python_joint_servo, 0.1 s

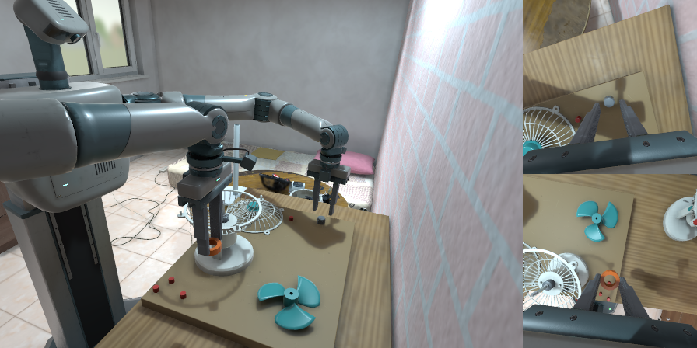R joints 107 16 -98 104 -75 82 -105, 536 7 214, 0 1 -100, 19 -98 -1, 44. L joints 87 61 -92 86 89 -85 -64, 625 490 85, 0 0 -100, 100 3 0, 46. Torso joints 674. Base. Camera 889 -386 611, -46 79 -41, 85 52 3
right.servo_j([1.868, 0.282, -1.716, 1.814, -1.312, 1.438, -1.833])
right.gripper.move(0.044)
left.servo_j([1.523, 1.071, -1.614, 1.503, 1.552, -1.484, -1.111])
left.gripper.move(0.046)
torso.move(0.674)
base.move(0.000, 0.000, 0.000)

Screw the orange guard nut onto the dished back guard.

right.servo_j([1.878, 0.194, -1.622, 1.786, -1.279, 1.513, -2.241])
right.gripper.move(0.034)
